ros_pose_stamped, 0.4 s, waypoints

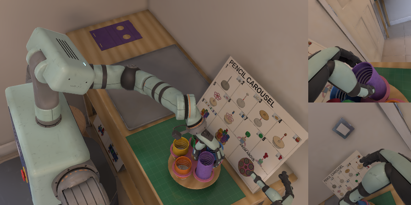R 495 -403 367, 24 97 -7, 90 -25 -37, 81, tips 13 -10 103, 18 89 104, 3 90 105. L 464 -209 176, -16 -18 -97, -68 73 -3, 49, tips 13 -8 104, 18 -71 106, 3 -68 106. Base. Camera 49 -641 1116, 30 58 -75, 89 -45 1
right_pose: {position: {x: 0.4946, y: -0.4028, z: 0.3672}, orientation: {x: -0.649, y: -0.333, z: -0.451, w: 0.514}}
right_gripper: {position: 0.0806}
right_thumb: {thumb_x: 0.0126, thumb_y: -0.0104, thumb_z: 0.1033}
right_index: {index_x: 0.0178, index_y: 0.0890, index_z: 0.1043}
right_middle: {middle_x: 0.0034, middle_y: 0.0896, middle_z: 0.1053}
left_pose: {position: {x: 0.4641, y: -0.2090, z: 0.1757}, orientation: {x: 0.363, y: -0.924, z: 0.056, w: 0.108}}
left_gripper: {position: 0.0490}
left_thumb: {thumb_x: 0.0126, thumb_y: -0.0077, thumb_z: 0.1042}
left_index: {index_x: 0.0176, index_y: -0.0706, index_z: 0.1057}
left_middle: {middle_x: 0.0029, middle_y: -0.0678, middle_z: 0.1057}
base: {forward: 0.0000, left: 0.0000, turn_left: 0.000}

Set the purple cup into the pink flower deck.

right_pose: {position: {x: 0.4947, y: -0.4027, z: 0.3672}, orientation: {x: -0.649, y: -0.337, z: -0.446, w: 0.517}}
left_pose: {position: {x: 0.4646, y: -0.2080, z: 0.1586}, orientation: {x: 0.363, y: -0.924, z: 0.056, w: 0.107}}
left_gripper: {position: 0.0474}
left_thumb: {thumb_x: 0.0126, thumb_y: -0.0082, thumb_z: 0.1038}
left_index: {index_x: 0.0176, index_y: -0.0708, index_z: 0.1057}
left_middle: {middle_x: 0.0029, middle_y: -0.0666, middle_z: 0.1055}
base: {forward: 0.0004, left: 0.0002, turn_left: 0.000}
